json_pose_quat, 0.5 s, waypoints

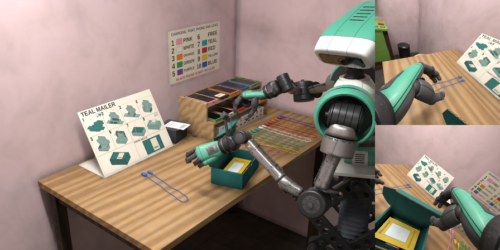R 451 -40 259, 34 9 -94, 94 -5 33, 31, tips 15 24 124, 24 69 126, 6 70 125, -10 40 66, -21 39 59. L 562 205 159, 61 -45 -65, -59 -81 0, 31, tips 15 -24 125, 24 -70 125, 6 -70 125, -10 -40 66, -21 -39 60. Base. Camera -33 1623 921, 37 -85 -38, -92 -39 -2
{"right": {"position": [0.451, -0.040, 0.259], "rotation": [0.086, 0.708, 0.683, 0.155], "gripper": 0.031, "thumb": [0.015, 0.024, 0.124], "index": [0.024, 0.069, 0.126], "middle": [0.006, 0.070, 0.125], "ring": [-0.010, 0.040, 0.066], "little": [-0.021, 0.039, 0.059]}, "left": {"position": [0.562, 0.205, 0.159], "rotation": [0.130, 0.864, -0.281, 0.398], "gripper": 0.031, "thumb": [0.015, -0.024, 0.125], "index": [0.024, -0.070, 0.125], "middle": [0.006, -0.070, 0.125], "ring": [-0.010, -0.040, 0.066], "little": [-0.021, -0.039, 0.060]}, "base": [0.000, 0.000, 0.000]}

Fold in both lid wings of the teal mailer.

{"right": {"position": [0.478, -0.152, 0.246], "rotation": [-0.099, 0.783, 0.555, 0.263], "gripper": 0.030}, "left": {"position": [0.561, 0.204, 0.160], "rotation": [0.129, 0.864, -0.281, 0.397], "index": [0.024, -0.069, 0.125], "ring": [-0.010, -0.040, 0.067]}}
